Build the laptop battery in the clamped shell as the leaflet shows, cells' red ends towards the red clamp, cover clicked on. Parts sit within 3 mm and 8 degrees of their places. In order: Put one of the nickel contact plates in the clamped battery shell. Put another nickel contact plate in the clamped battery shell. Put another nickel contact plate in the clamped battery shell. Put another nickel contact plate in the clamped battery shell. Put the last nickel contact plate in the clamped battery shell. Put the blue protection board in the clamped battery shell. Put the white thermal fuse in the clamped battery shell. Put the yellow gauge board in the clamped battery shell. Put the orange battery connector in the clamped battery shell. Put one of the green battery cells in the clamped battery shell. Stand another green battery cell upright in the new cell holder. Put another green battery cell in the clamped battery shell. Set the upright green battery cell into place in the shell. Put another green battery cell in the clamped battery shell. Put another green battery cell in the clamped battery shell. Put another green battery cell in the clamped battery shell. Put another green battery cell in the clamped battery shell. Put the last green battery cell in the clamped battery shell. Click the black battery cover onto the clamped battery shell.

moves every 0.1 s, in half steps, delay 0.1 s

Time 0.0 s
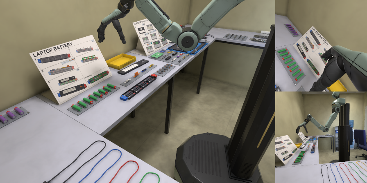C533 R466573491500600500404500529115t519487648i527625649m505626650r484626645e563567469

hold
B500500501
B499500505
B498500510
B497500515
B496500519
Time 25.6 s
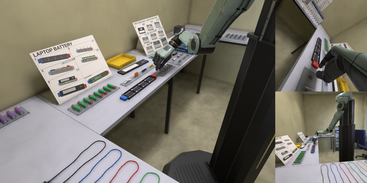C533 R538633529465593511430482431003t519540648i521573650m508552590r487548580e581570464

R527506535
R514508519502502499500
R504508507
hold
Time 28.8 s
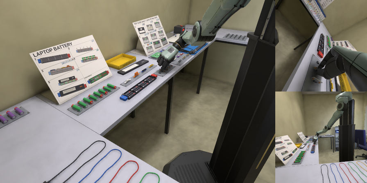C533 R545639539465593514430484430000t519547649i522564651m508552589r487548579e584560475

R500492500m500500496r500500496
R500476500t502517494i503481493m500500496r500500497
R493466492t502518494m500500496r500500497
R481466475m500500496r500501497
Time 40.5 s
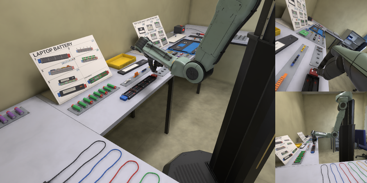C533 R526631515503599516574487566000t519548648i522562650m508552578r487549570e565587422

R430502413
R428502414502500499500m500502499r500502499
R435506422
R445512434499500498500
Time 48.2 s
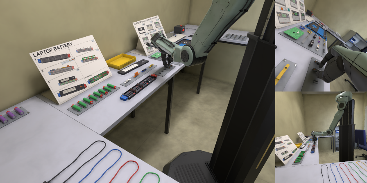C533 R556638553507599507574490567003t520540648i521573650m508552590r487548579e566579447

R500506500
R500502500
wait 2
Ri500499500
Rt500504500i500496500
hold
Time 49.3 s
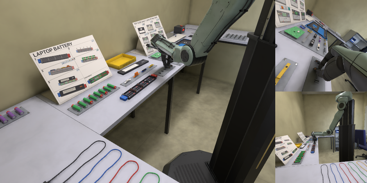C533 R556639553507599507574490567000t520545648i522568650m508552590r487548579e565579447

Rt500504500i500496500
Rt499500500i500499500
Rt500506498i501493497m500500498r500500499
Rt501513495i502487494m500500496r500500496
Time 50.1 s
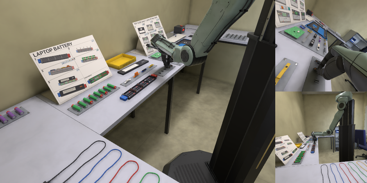C533 R556639553507599507574490567000t519549648i523564650m508552585r487548575e566579447

R488466486m501500496r500501497
R475470468
R456478446502500499500m500500496r500501497
R439486426503500497500
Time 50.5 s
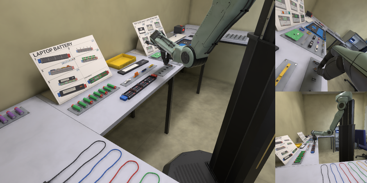C533 R553633550507599507574490567000t520549648i523563650m508552580r487549571e565580444

R428496414503500497500m500501497r500501497
R426500411502500496500
R426502408502500496500
R426502408503500497500m500501499r500502499
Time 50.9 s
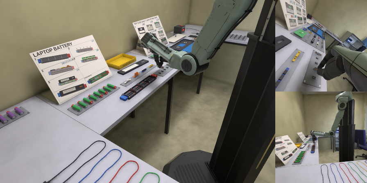C533 R538631531509599510573486566000t520549648i523563650m508553577r487550568e563584432

R426502411503500497500
R427504413
R436510423502500499500
R449516438
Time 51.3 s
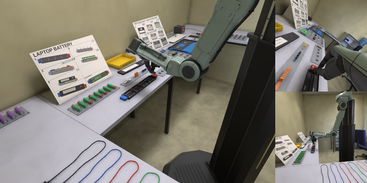C533 R522631511512598514573482566000t520549648i523563650m508554576r487552567e560586423

R467522459
R483524480
R493518492
R496510498
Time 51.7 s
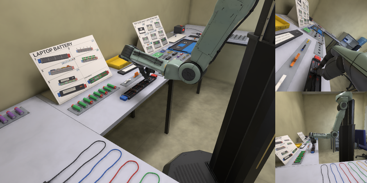C533 R515635501512598514573481566000t520549648i523563650m508554576r487552567e558586420

Rt503516495
hold
hold
hold
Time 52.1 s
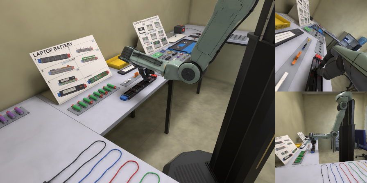C533 R514637501512598514573482566000t520549648i523563650m508554576r487552567e558586420

hold
R500502500502504499500
R501506502503506497500
R500506503
R500504500
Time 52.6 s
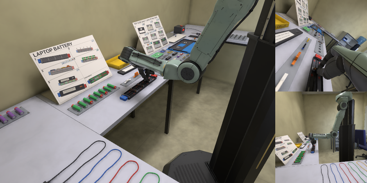C533 R514637502513598515574480564000t520549648i523564650m508554576r487552567e557586421

R499502498
R499502496
R499502496
R497502497
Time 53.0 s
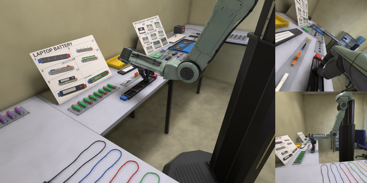C533 R514638501513598515575480564000t520549648i523564650m508554576r487552567e557586421

R497502497
R497502497
R499504498502500499500
R500504500503500497500
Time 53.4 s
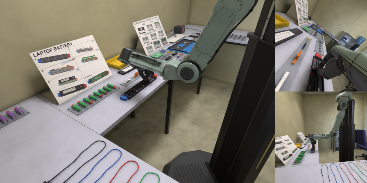C533 R514638501513598515575480564000t520549648i523564650m508554576r487552567e557586421

R501504502
R501504502502500499500
hold
hold
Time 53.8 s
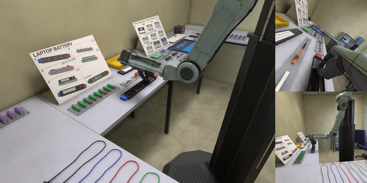C533 R514639501515598516574478563000t520549648i523564650m508554576r487552567e557586420

Rt503512495i501488495
Rt501504499i500496499
Rt500499500i501500500
Ri501501500
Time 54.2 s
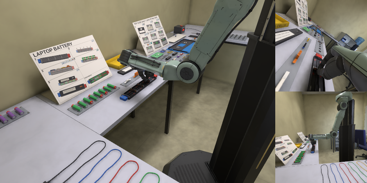C533 R514639501515597517574478563000t520548648i522564650m508554576r487552567e557586420

hold
Rt501500500i500501500
Rt500497500i499503500
Rt500493500i498507500m500499504r500498503
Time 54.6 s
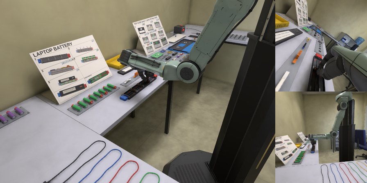C533 R514639501515597517574478563000t520547649i523566650m508554576r487552567e557586420

Rm500499507r500497507
Rt500494500i499504500m500499508r500497508
R500498500t500495500m500500503r500498507
R500486500m500500503r500500505
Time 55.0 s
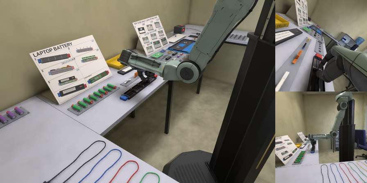C533 R514639501515597517574478563003t520541648i521573650m508553584r487549575e557586420

R501476502t500499500m500500503r500500504
R513474515t500501500
R528476532498500501500t500502500m499500503
R544484554
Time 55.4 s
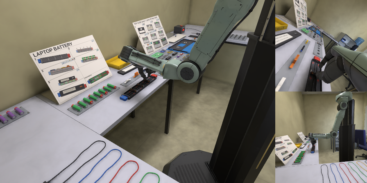C533 R516634504515598516574478563005t520539648i521573650m508553586r487548579e557586421

R559492574497500503500m500500502
R566496583497498503500m500500502
R569498586497498503500
R570500587495498504500
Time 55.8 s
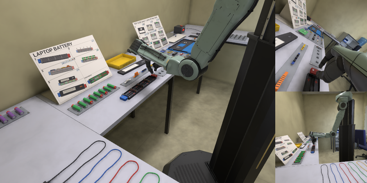C533 R527632518513598514574481564004t520540648i521573650m508553589r487548580e560585426

R570498587497498503500
R569498586497500503500
R569500586497500503500
R568500584498498504500
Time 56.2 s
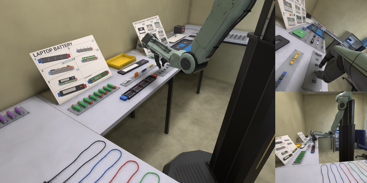C533 R544632539510599509574487566004t520540648i521573650m508553590r487548580e563583436

R565498581498498504500
R557498569
R544502554500500500500
R529506536500500500500
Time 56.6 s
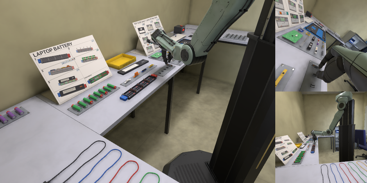C533 R558633556508599507574490567004t520540648i521573650m508553590r487548580e566578448

R516506521
R505506509
R503506503
R500504500
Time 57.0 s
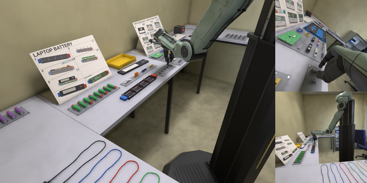C533 R561634560507600507574490567004t520540648i521573650m508553590r487548580e566576452

hold
hold
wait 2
R502510499
R503520500500498500500
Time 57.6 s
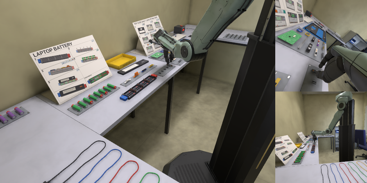C533 R561634560508599507574490567004t520540648i521573650m508553590r487548580e566576452

R503520500
R502516499
R500512500
R500508500
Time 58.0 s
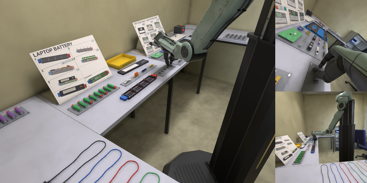C533 R561639560508599507573490567004t520540648i521573650m508553590r487548580e567576452

hold
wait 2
Rt500502500i500497500
Rt500504500i500495500
hold
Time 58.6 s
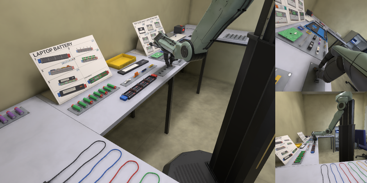C533 R561640560508599507573490567002t520541648i521571650m508553590r487548580e566576452

Rt500503500i501495500
Rt500503500i501495500
Rt500503500i501495500
Rt499503501i500496500
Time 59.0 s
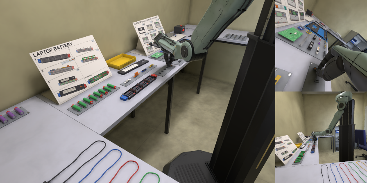C533 R561640560508599507573490567000t520545648i522565651m508553590r487548580e566576452

Rt500503500i500500499
Rt500502499i500495498
Rt501509496i502489496m500500497r500500497
Rt502516494i503484494m500499496r500500496
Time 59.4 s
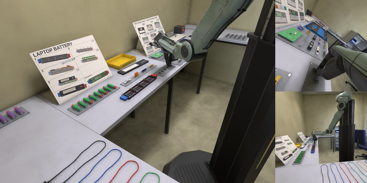C533 R561639561508599507573490567000t519546649i522562650m508553590r487548580e566576452

Rt502518493i503484493
R497492497i502485494m500500496r500500497
R497480497i502486494m500500496r500500497
R493470492m500500496r500500497
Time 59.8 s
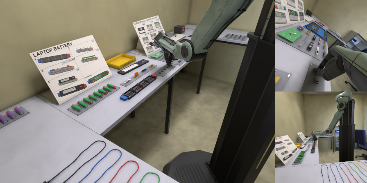C533 R561638561508599507573490567000t519547648i522561650m508552584r487548575e567576452

R487468485i503484493m500500496r500501497
R475472471m501500496r500501497
R460480450502500499500
R445490434503500497500m500501497r500501497
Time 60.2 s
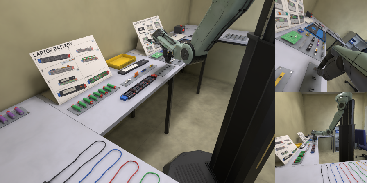C533 R557632555507599508573489567000t519548648i522562650m508552579r487549571e566578449

R435496422503500497500
R431498417503500497500
R431500414503500495500m500501499r500502499
R429504416502500496500
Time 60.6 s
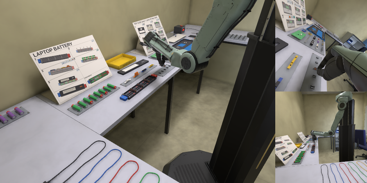C533 R543630538510599511573485567000t519548648i522562650m508553577r487550568e564583437

R432506419503500497500
R439508426
R449512438502500499500
R465518456t503515495
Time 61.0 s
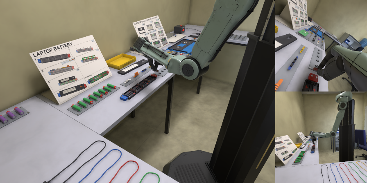C533 R529632521512598514572482566000t519548648i522562650m508554576r487552568e562585427

R479524476
R491522489
R496514495
R499506498
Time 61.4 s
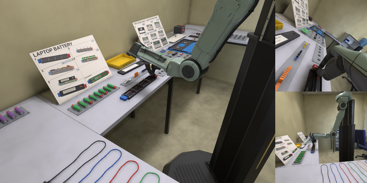C533 R525636516513598514572481566000t519548648i522562650m508554576r487552568e561586424

hold
hold
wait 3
R498504501502500496500
R500506503502498493500
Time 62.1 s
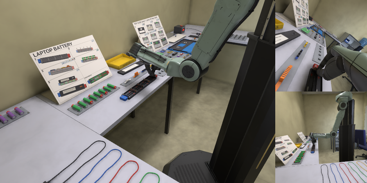C533 R525637516512598514572482566000t519548648i522562650m508554576r487552568e561586424

R500506503
R500504500502500499500
hold
R500502497
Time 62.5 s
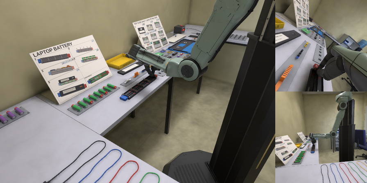C533 R525638516515598515571478567000t519548648i522562650m508554576r487552568e560586425

R497502497
R497502497
R497502497
R497502497
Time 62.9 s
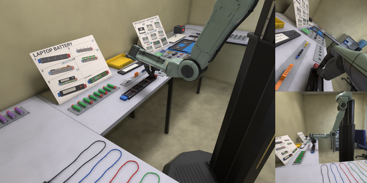C533 R525638516515598516571478567000t519548648i522562650m508554576r487552568e560586425

R499502498502500499500
R500502500
R501502502502500499500
R501502502502500499500
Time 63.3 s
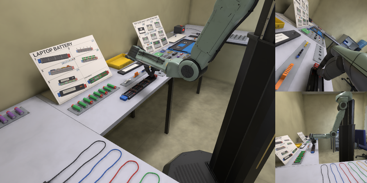C533 R525638516516597516571477566000t519548648i522563650m508554576r487552568e560586424

R501502502502500499500t504516494
hold
hold
Rt503512496i502488496
